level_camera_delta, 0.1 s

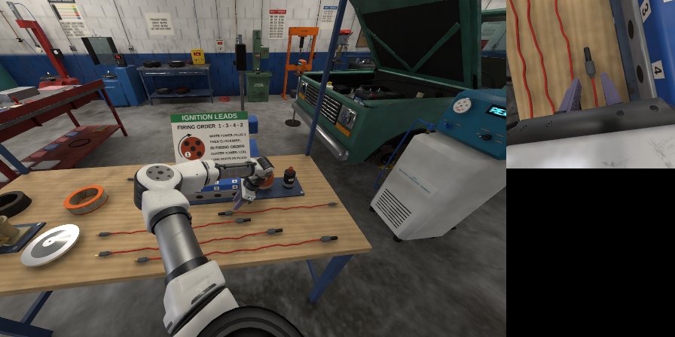R -76 581 491, -52 86 -5, -11 0 99, 36. Base. Camera 655, 0 62 79, 100 0 0

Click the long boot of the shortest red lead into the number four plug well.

R486523499501500499500 B500500500
